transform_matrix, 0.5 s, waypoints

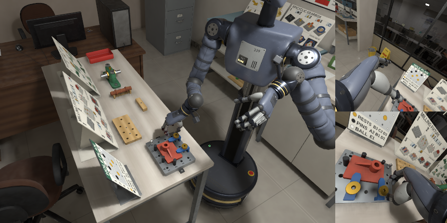R 495 -138 78, 0 0 -100, 77 -64 0, 31, tips 11 26 124, 24 71 126, 7 71 125, -10 40 65, -21 39 58. L 517 164 437, 46 -69 -56, -84 -55 -1, 96, tips 15 12 123, 21 -106 124, 4 -106 125, -13 -107 122, -28 -104 102. Camera 1144 386 995, -55 -48 -68, -68 74 3
right matrix: 0.643 0.766 -0.001 0.495 0.766 -0.643 -0.001 -0.138 -0.002 0.000 -1.000 0.078; gripper: 0.031; thumb: 0.011 0.026 0.124; index: 0.024 0.071 0.126; middle: 0.007 0.071 0.125; ring: -0.010 0.040 0.065; little: -0.021 0.039 0.058
left matrix: 0.298 -0.837 0.458 0.517 -0.477 -0.546 -0.689 0.164 0.827 -0.014 -0.562 0.437; gripper: 0.096; thumb: 0.015 0.012 0.123; index: 0.021 -0.106 0.124; middle: 0.004 -0.106 0.125; ring: -0.013 -0.107 0.122; little: -0.028 -0.104 0.102

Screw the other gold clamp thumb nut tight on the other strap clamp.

right matrix: 0.643 0.766 -0.001 0.520 0.766 -0.643 0.000 -0.122 0.000 -0.001 -1.000 0.077; gripper: 0.028; thumb: 0.019 0.020 0.125; middle: 0.007 0.072 0.125; ring: -0.010 0.040 0.066
left matrix: 0.298 -0.837 0.459 0.517 -0.476 -0.547 -0.688 0.165 0.827 -0.013 -0.562 0.437
